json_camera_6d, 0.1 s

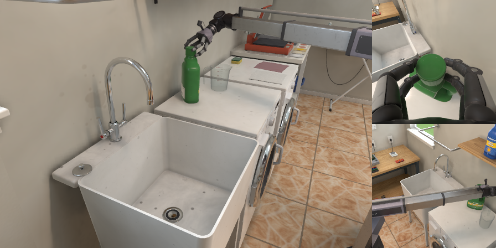R 25 -388 1420, -67 72 -15, -58 -39 72, 46, tips 19 -36 146, 18 26 146, -18 27 146, -18 -36 146. Camera 1462, 1 -88 -48
{"arm": {"position": [0.025, -0.388, 1.420], "rotation": [-0.464, -0.570, -0.678, -0.575, -0.388, 0.720], "gripper": 0.046, "thumb": [0.019, -0.036, 0.146], "index": [0.018, 0.026, 0.146], "middle": [-0.018, 0.027, 0.146], "ring": [-0.018, -0.036, 0.146]}}

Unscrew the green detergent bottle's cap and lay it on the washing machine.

{"arm": {"position": [0.024, -0.390, 1.420], "rotation": [-0.464, -0.569, -0.679, -0.576, -0.389, 0.719], "gripper": 0.031, "thumb": [0.018, -0.005, 0.136], "index": [0.018, -0.016, 0.124], "middle": [-0.018, -0.016, 0.124], "ring": [-0.018, 0.008, 0.129]}}
